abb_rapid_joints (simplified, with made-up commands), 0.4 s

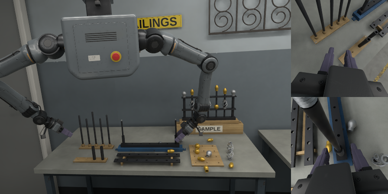R joints 23 69 -97 75 0 38 23, 232 -405 848, 17 69 -70, 97 -24 0, 56. L joints -17 73 -42 107 -12 10 28, 276 288 937, 32 -64 -70, -89 -45 0, 29. Torso joints 638. Base. Camera -1088 -66 1468, 97 -11 -24, -12 -99 -6
T_ROB_R: MoveAbsJ [23.2,69.4,-97.3,75.2,-0.1,37.9,23.0], v10, fine, tool0;
T_ROB_R: g_MoveTo 55.9;
T_ROB_L: MoveAbsJ [-16.6,73.3,-41.8,107.2,-12.4,9.6,27.7], v10, fine, tool0;
T_ROB_L: g_MoveTo 28.7;
Set_torso [638.1];
Set_base [0.0,0.0,0.0];

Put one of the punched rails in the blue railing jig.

T_ROB_R: MoveAbsJ [23.7,72.8,-97.3,78.0,-1.0,38.3,22.5], v60, fine, tool0;
Set_base [-0.1,0.1,0.0];
